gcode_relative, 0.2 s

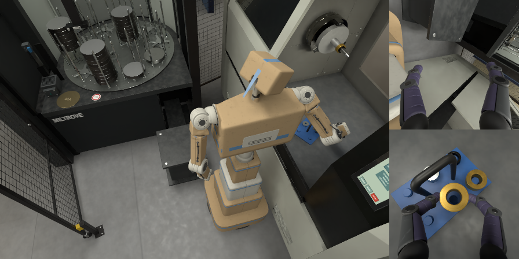R 89 -621 907, 60 -15 -79, -24 -97 0, 51, tips 0 -34 146, 0 33 146. L 146 267 776, 79 -12 -60, 59 40 70, 126, tips 0 75 146, 0 -74 147. Base. Camera -732 432 2433, 57 -9 -82, -24 -97 -6

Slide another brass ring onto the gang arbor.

T1 G91 G1 X3.8 Y-4.3 Z40.8 A0.2 B-2.7 C-0.1 S35.6
T2 G91 G1 X-0.2 Y0.3 Z-0.1
